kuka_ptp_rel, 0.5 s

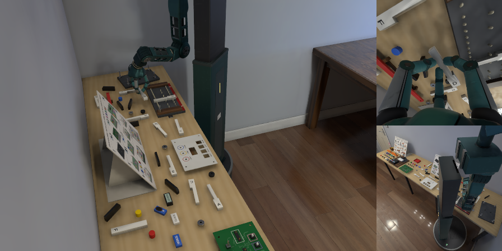R joints -75 -8 118 -40 -100 -109, 215 226 71, 0 0 -100, -99 13 0, 15, tips 0 -15 150, 16 9 152, -12 7 150. Torso joints 756. Base. Camera -791 1507 954, 39 -72 -58, -89 -46 -3

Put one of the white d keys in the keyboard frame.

PTP_REL {A1 -18.51, A2 -5.77, A3 8.16, A4 7.54, A5 9.91, A6 -20.25}
GRIP(0.7)
